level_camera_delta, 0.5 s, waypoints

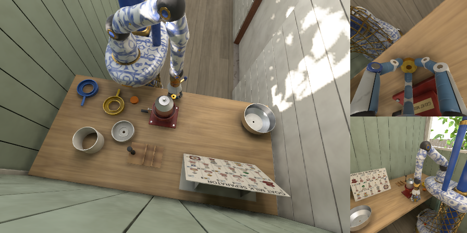R 47 925 534, 0 100 0, 24 0 -97, 29, tips 0 -23 146, 20 12 146, -19 11 146. Base. Camera 942, 6 92 39, 100 -6 0

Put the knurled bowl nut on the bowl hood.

R500483500500500500485t500510495i487491493m512493493 B500500500
